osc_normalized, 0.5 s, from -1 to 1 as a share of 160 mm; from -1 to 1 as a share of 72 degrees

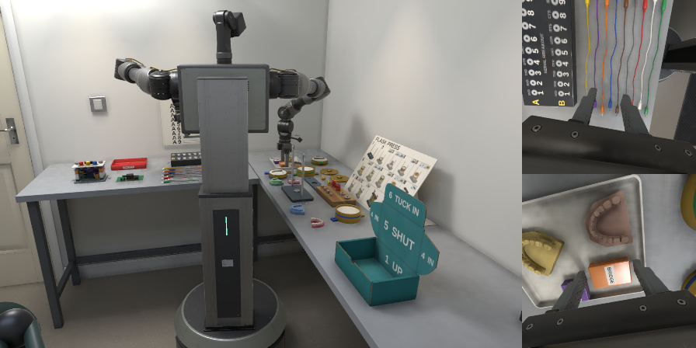R 502 -311 29, 0 0 -100, -99 -16 0, 76. L 436 228 213, 0 -17 -99, -100 -1 0, 40. Base. Camera -1483 -70 624, 95 -5 -32, -5 -100 0

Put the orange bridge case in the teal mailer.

[0.003, 0.000, -0.054, 0.000, 0.000, 0.000, -0.30, 0.000, 0.000, 0.000, 0.000, 0.000, 0.000, 0.27, 0.000, 0.000, 0.000]
